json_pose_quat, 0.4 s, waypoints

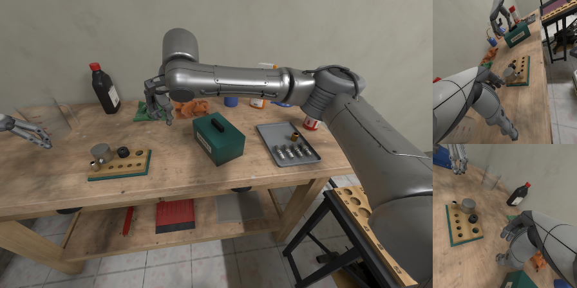R 623 96 328, 1 1 -100, 75 66 1, 39, tips 14 23 134, 25 77 135, 7 79 135, -11 43 71. L 539 474 303, 1 0 -100, -58 82 -1, 104, tips 9 10 133, 25 -112 135, 6 -113 135, -11 -113 131. Base. Head -8 42. Camera 138 -9 641, 73 -10 -67, -14 -99 0
{"right": {"position": [0.623, 0.096, 0.328], "rotation": [0.001, 0.414, 0.910, 0.006], "gripper": 0.039, "thumb": [0.014, 0.023, 0.134], "index": [0.025, 0.077, 0.135], "middle": [0.007, 0.079, 0.135], "ring": [-0.011, 0.043, 0.071]}, "left": {"position": [0.539, 0.474, 0.303], "rotation": [0.002, -0.302, 0.953, -0.003], "gripper": 0.104, "thumb": [0.009, 0.010, 0.133], "index": [0.025, -0.112, 0.135], "middle": [0.006, -0.113, 0.135], "ring": [-0.011, -0.113, 0.131]}, "base": [0.000, 0.000, 0.000], "head": [-0.138, 0.734]}

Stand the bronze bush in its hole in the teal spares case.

{"right": {"position": [0.629, -0.063, 0.328], "rotation": [0.000, 0.395, 0.919, 0.002], "gripper": 0.038, "thumb": [0.014, 0.024, 0.134], "index": [0.026, 0.078, 0.135], "middle": [0.007, 0.078, 0.135], "ring": [-0.011, 0.043, 0.072]}, "left": {"rotation": [0.002, -0.302, 0.953, -0.002]}, "base": [0.000, 0.000, -0.001]}
